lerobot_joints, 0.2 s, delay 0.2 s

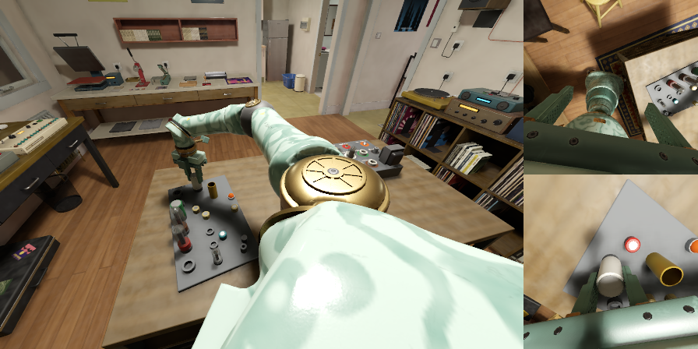R joints 90 62 -103 61 -108 87 64, 496 -534 71, 0 0 -100, -100 2 0, 35. L joints 136 10 -104 86 164 -107 104, 410 13 376, 0 0 -100, 0 -100 0, 110. Torso joints 377. Base. Head -72 39. Camera 74 -73 547, 24 -74 -63, -95 -31 0
{"right_j1.pos": 89.6, "right_j2.pos": 62.0, "right_j3.pos": -103.0, "right_j4.pos": 60.9, "right_j5.pos": -108.5, "right_j6.pos": 86.8, "right_j7.pos": 64.2, "right_grip.pos": 32, "left_j1.pos": 135.7, "left_j2.pos": 10.2, "left_j3.pos": -104.4, "left_j4.pos": 86.3, "left_j5.pos": 164.0, "left_j6.pos": -106.8, "left_j7.pos": 104.1, "left_grip.pos": 100, "t1.pos": 377.4, "forward.pos": 0.0, "left.pos": 0.0, "turn_left.pos": 0.0, "pan.pos": -72.0, "tilt.pos": 39.1}

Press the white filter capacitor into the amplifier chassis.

{"right_j1.pos": 100.3, "right_j2.pos": 69.2, "right_j3.pos": -104.2, "right_j4.pos": 68.7, "right_j5.pos": -114.5, "right_j6.pos": 98.1, "right_j7.pos": 60.2, "right_grip.pos": 0, "left_j1.pos": 135.7, "left_j2.pos": 10.2, "left_j3.pos": -104.4, "left_j4.pos": 86.3, "left_j5.pos": 164.0, "left_j6.pos": -106.8, "left_j7.pos": 104.1, "left_grip.pos": 100, "t1.pos": 377.5, "forward.pos": 0.0, "left.pos": 0.2, "turn_left.pos": 0.0, "pan.pos": -72.0, "tilt.pos": 39.1}
